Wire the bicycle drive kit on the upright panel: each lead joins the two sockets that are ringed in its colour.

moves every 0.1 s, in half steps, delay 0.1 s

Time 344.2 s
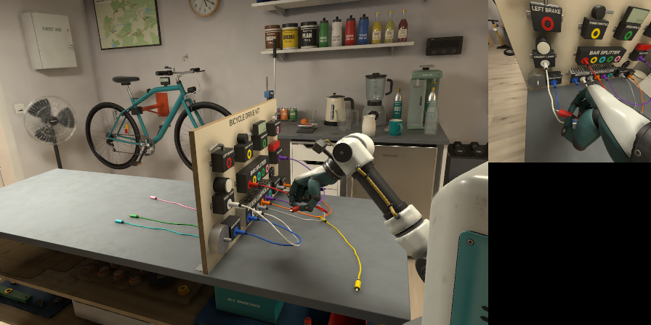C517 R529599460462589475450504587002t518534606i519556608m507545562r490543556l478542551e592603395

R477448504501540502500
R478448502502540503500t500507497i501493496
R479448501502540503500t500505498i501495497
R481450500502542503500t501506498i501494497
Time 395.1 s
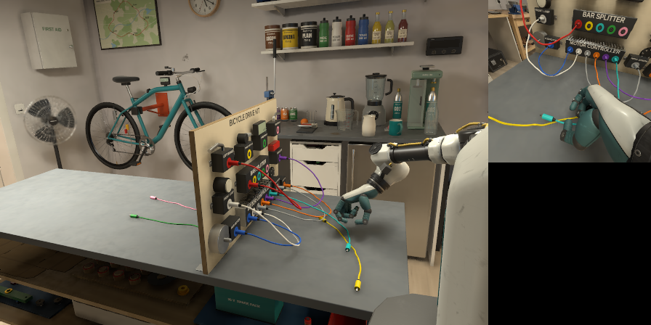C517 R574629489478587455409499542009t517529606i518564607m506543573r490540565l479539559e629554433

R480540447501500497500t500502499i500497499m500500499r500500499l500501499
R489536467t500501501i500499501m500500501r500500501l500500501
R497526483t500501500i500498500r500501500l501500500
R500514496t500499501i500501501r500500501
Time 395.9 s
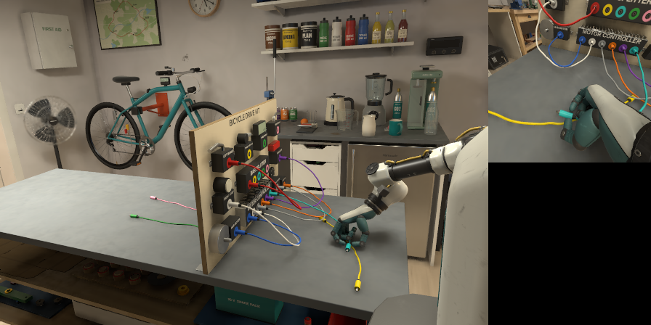C517 R570641479479587456409500542007t518531606i518563608m506543574r490540566l479539559e631557432

R489498502
R481502504
R480504505
R486506504i501495500
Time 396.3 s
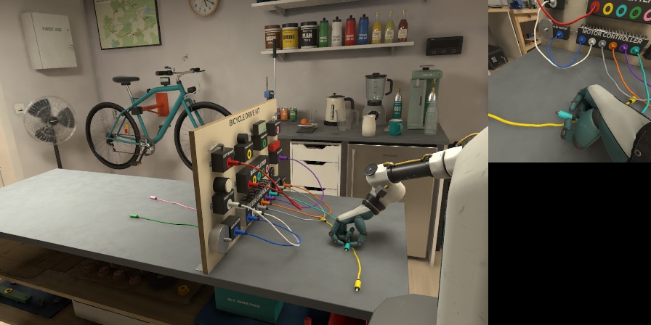C517 R568642480479587456409500542007t518531606i518562608m506543574r490540566l479539559e631561431

R495504499t499500501
Ri501494500
Rt498500501i500494500
Ri500495500
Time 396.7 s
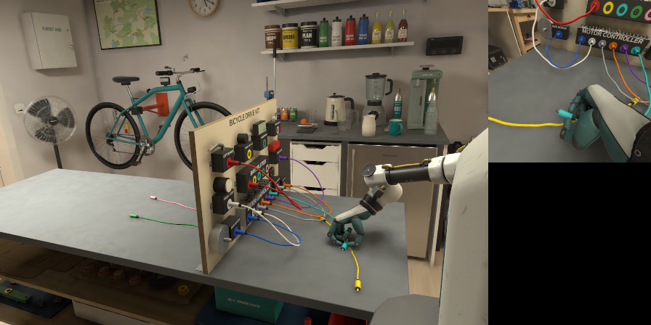C517 R567642481480587456409500542004t519531606i519558608m506543574r490540566l479539559e630564430

Rt499501500i500499499
Rt499504499i501497497m500500499r500500499
Rt499507498i501494496m500500497r500500497l500500498
Rt499507498i501493496
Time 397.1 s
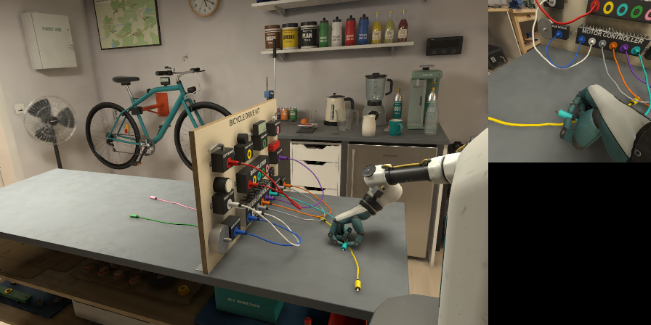C517 R567642481480587456409500542002t519532606i519555608m506543574r490540566l479539559e630564430

Rm500500497r500500497l501500497
R498500497t499509497i502490495m500500497r500500497
R498492497t499510495i502488493m500500497r500500497l501500498
R498484497t499511495m500500497r500500497l500500498
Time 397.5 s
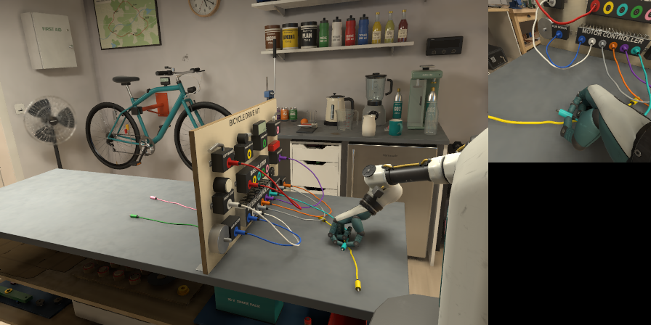C517 R567642481480587456409500542001t519534606i519556608m506544570r490540562l480539556e630564430

R498472497m500500497r500500497l500500498
R497460502500502500500t500508496i498490495m500500497l500500498
R489446513498508501500t501505497i497494496m500500497r500501497l500501498
R478442529496516500500t502505497m500500497l500501498
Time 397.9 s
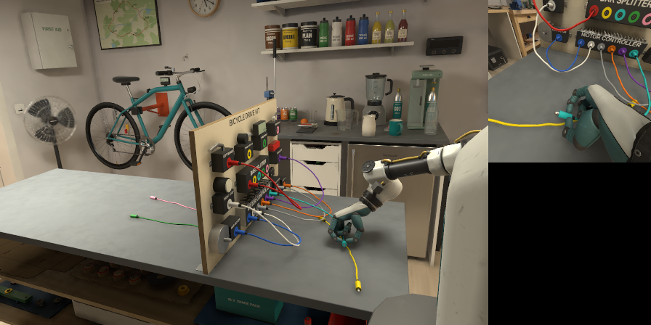C517 R567638481479587456409500542000t516534607i521555609m506544566r491540559l479539554e631557432

R465444547492526498500i502492495m500501498
R457452553489534497500r499501499l500501499
R457454556490538495500
R459452552491538493500t500507496m500501499r499501499
